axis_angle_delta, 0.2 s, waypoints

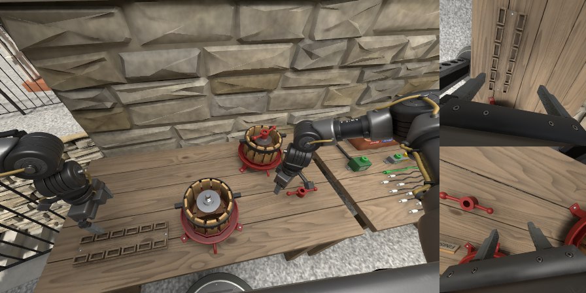R 462 -314 135, 0 0 -100, -59 81 0, 62. L 398 352 212, 0 0 -100, 100 7 0, 110. Base. Camera 129 -9 772, 68 -8 -73, -12 -99 0

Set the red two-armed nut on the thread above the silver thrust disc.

right position: 0.8 -5.8 -2.6; rotation: 0.00 -0.02 1.00 23.5
left position: 0.0 -0.1 0.0; rotation: 0.60 0.60 -0.52 0.1
base: 0.0 0.0 0.0
